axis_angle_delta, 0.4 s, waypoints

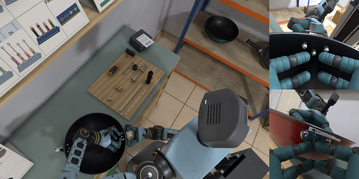R 298 178 51, 44 87 23, 78 -50 38, 0, tips 19 -7 110, 19 8 109, -19 6 111, -19 -7 112. L 289 190 51, -40 -73 -55, -92 34 21, 12, tips 19 14 109, 19 -14 109, -19 -14 109, -19 14 109. Base. Camera 105 348 1090, 32 -34 -88, -60 -80 9

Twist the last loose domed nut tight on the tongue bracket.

right position: 0.0 0.0 0.0; gripper: 0.0; thumb: 0.0 0.4 -0.3; index: 0.0 -0.7 -0.5; middle: 0.0 -0.2 -0.1; ring: 0.0 0.2 -0.1
left position: 0.0 0.0 0.0; rotation: 0.49 -0.85 -0.18 0.1; gripper: 0.0; thumb: 0.0 -0.9 0.0; index: 0.0 0.8 0.0; middle: 0.0 0.9 0.0; ring: 0.0 -0.9 0.0
base: 0.0 0.0 0.0
